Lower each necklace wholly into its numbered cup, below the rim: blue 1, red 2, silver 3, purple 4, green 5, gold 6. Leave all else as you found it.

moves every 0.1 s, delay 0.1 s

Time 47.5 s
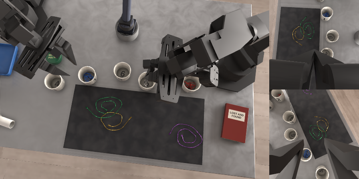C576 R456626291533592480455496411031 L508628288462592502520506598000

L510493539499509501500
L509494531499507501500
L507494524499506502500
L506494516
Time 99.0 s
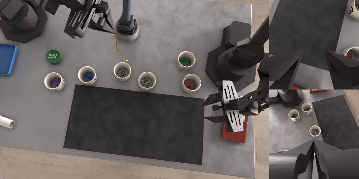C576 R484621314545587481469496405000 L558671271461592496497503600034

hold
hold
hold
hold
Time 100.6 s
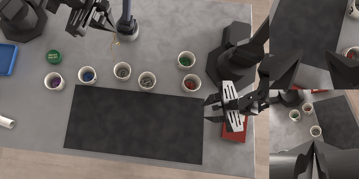C576 R484620315545587481469496405000 L558671271461592496497504600034

hold
R500487503499500497500
hold
hold
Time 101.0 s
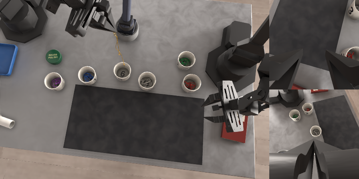C576 R484620315545587481469496405000 L558671271461592496497504600034

hold
hold
hold
hold
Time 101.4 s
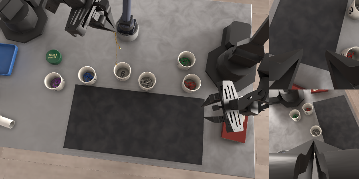C576 R484620315545587481469496405000 L558671271461592496497504600034

hold
hold
hold
hold
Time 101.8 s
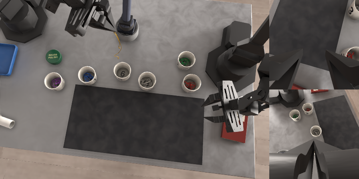C576 R484620315545587481469496405000 L558671271461592496497504600034

hold
hold
hold
hold
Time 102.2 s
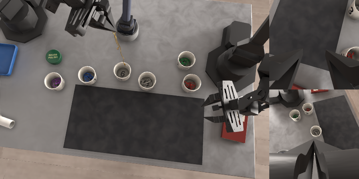C576 R484620315545587481469496405000 L558671271461592496497504600034

hold
hold
hold
hold
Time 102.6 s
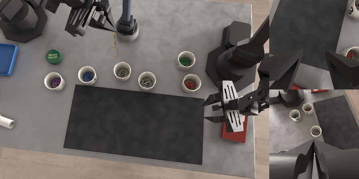C576 R484620315545587481469496405000 L558671271461592496497504600034

hold
hold
hold
hold
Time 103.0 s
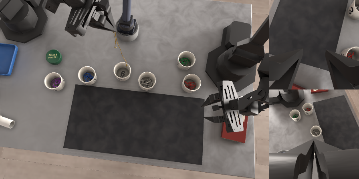C576 R484620315545587481469496405000 L558671271461592495497504600034

hold
hold
hold
hold
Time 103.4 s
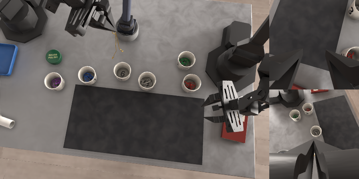C576 R484620315545587481469496405000 L558671271461592495497504600034

hold
hold
hold
hold
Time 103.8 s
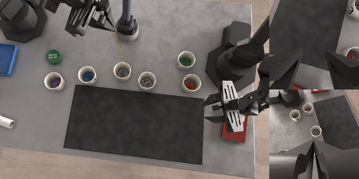C576 R484620315545587481469496405000 L558671271461592495497504600034

hold
hold
hold
hold
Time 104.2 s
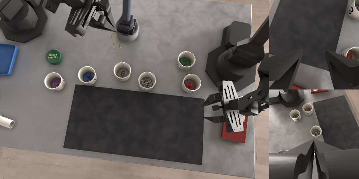C576 R484620315545587481469496405000 L558671271461592495497504600034

hold
hold
hold
hold
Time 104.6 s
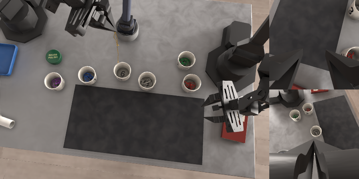C576 R484620315545587481469496405000 L558671271461592495497504600034

hold
hold
hold
hold
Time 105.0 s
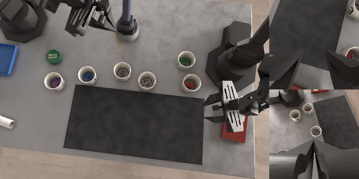C576 R484620315545587481469496405000 L558671271461592495497504600034

hold
hold
hold
hold
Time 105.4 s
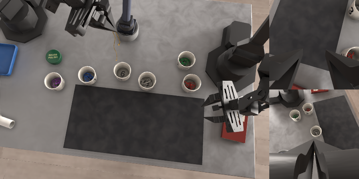C576 R484620315545587481469496405000 L558671271461592495497504600034

hold
hold
hold
hold
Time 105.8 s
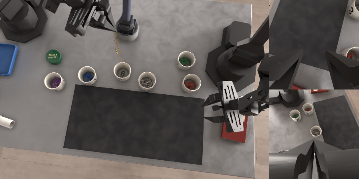C576 R484620315545587481469496405000 L558671271461592495497504600034

hold
hold
hold
hold
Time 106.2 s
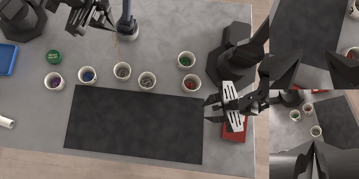C576 R484620315546587481469496405000 L558671271461592495497504600034

hold
hold
hold
hold
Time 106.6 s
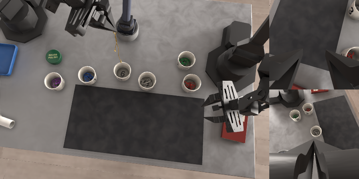C576 R484620315546587481469496405000 L558671271461592495497504600034

hold
hold
hold
hold
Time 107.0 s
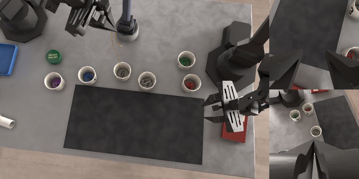C576 R484620315546587481469496405000 L558671271461592495497504600034

hold
hold
hold
hold
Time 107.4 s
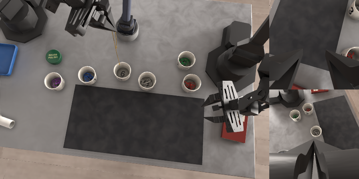C576 R484620315546587481469496405000 L558670271461592495497504600034

hold
hold
hold
hold
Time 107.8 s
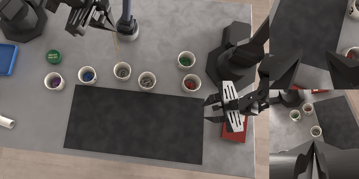C576 R484620315546587481469496405000 L558670271461592495497504600034

hold
hold
hold
hold
